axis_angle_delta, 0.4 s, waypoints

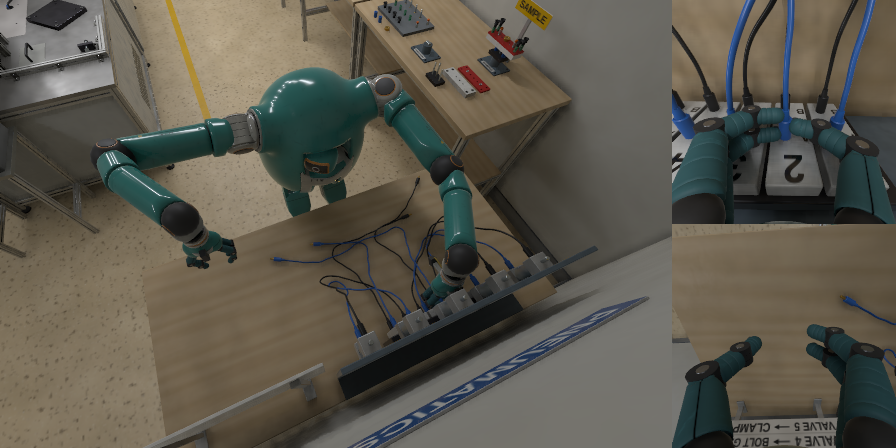R 344 -421 176, 1 0 -100, 0 100 0, 50, tips 0 -34 146, 12 33 147, -12 33 147. L 675 128 90, 17 0 -99, 3 100 0, 5, tips 0 14 130, 12 -8 130, -12 -10 132. Base. Camera 750 -252 974, -42 20 -88, 40 92 2

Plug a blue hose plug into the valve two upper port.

right position: 0.0 0.0 0.0; gripper: 5.0; thumb: 0.0 0.0 0.0; index: 0.0 0.0 0.0; middle: 0.0 0.0 0.0
left position: -0.2 0.0 -0.2; rotation: -0.38 -0.88 -0.30 0.1; gripper: 0.0; thumb: 0.0 -1.5 -1.0; index: 0.0 1.0 -0.6; middle: 0.0 1.4 -0.8
base: 0.0 0.0 0.0
